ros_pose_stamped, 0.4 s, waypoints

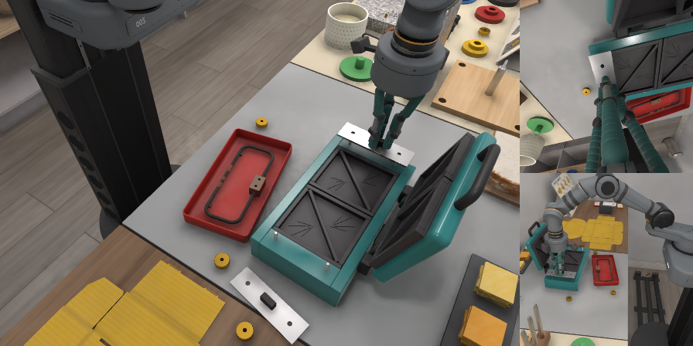R 648 67 111, 0 0 -100, 47 -88 0, 15. Base. Camera 748 -508 647, -35 54 -77, 84 55 1
pose: {position: {x: 0.6484, y: 0.0667, z: 0.1114}, orientation: {x: -0.970, y: -0.244, z: 0.001, w: 0.001}}
gripper: {position: 0.0147}
base: {forward: 0.0000, left: 0.0000, turn_left: 0.000}

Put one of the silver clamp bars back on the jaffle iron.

pose: {position: {x: 0.6472, y: 0.0656, z: 0.1086}, orientation: {x: -0.969, y: -0.247, z: 0.000, w: 0.004}}
gripper: {position: 0.0083}
